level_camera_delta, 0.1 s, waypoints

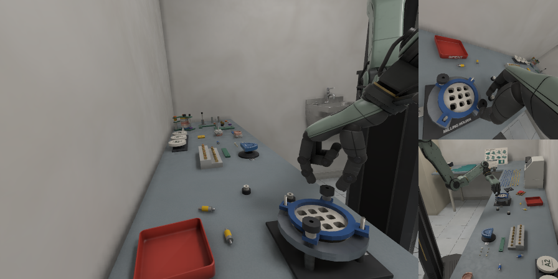R 225 200 372, -1 100 1, -76 -1 65, 19, tips 20 29 148, 20 83 150, 8 52 89, -14 49 80. Camera 317, -2 25 97, 100 8 0

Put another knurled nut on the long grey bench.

R502513499500501498492t500505500i500493500m500500500r500500500
